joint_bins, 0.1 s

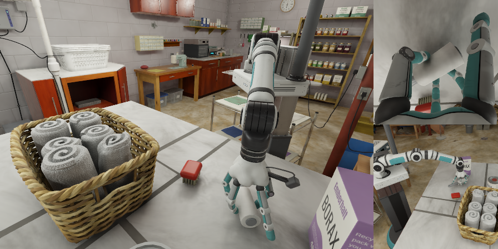R joints -68 77 38 2 61 72, 343 708 47, 1 9 -100, 100 -9 0, 50, tips 0 -33 146, 100 -33 140, 19 27 146, -19 27 146, -91 -30 144. Torso joints 897. Camera 537 1071 467, -7 -90 -43, -100 7 2

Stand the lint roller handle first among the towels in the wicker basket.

128 123 134 130 128 106 57 128 128 128 128 128 128 128 128 128 128 128 128 128 128 128 128
